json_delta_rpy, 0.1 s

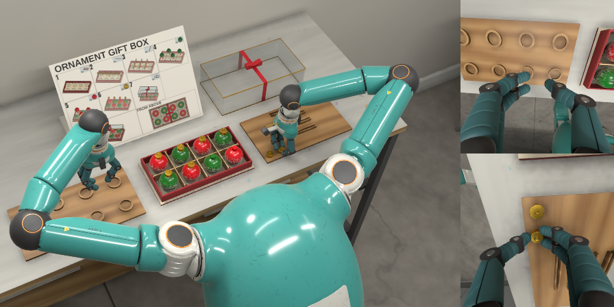R 381 -260 24, 2 0 -100, 100 0 2, 13, tips 0 -18 145, 12 11 146, -12 12 146. L 430 301 132, 1 4 -100, 0 -100 -4, 23, tips 0 21 145, 12 -19 146, -12 -19 147. Base. Camera -585 524 1543, 53 -33 -79, -47 -88 5

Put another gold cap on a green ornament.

{"right": {"position": {"x": -0.1, "y": 0.0, "z": 0.7}, "grip": 0.00, "thumb": {"thumb_x": 0.0, "thumb_y": -1.3, "thumb_z": 1.2}, "middle": {"middle_x": 0.0, "middle_y": 1.4, "middle_z": 1.2}}}
